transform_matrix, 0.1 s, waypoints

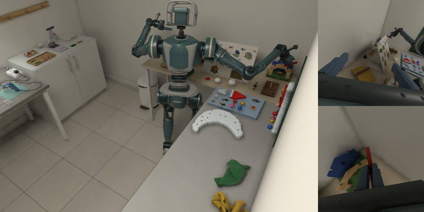R 213 -821 196, 38 -56 -73, -84 -54 -3, 9. L 470 166 353, 7 -98 -18, -100 -7 -1, 110. Base. Camera -1566 -278 1148, 74 23 -64, 24 -97 -6
right matrix: 0.378 -0.842 0.384 0.213 -0.629 -0.538 -0.561 -0.821 0.679 -0.030 -0.733 0.196; gripper: 0.009
left matrix: 0.005 -0.997 0.072 0.470 -0.183 -0.072 -0.980 0.166 0.983 -0.008 -0.183 0.353; gripper: 0.110
base: 0.000 0.000 0.000

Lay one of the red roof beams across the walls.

right matrix: 0.475 -0.746 0.466 0.239 -0.555 -0.665 -0.499 -0.827 0.683 -0.022 -0.730 0.193; gripper: 0.000
left matrix: 0.005 -0.997 0.072 0.470 -0.183 -0.071 -0.981 0.166 0.983 -0.008 -0.183 0.353
base: 0.000 0.000 0.001
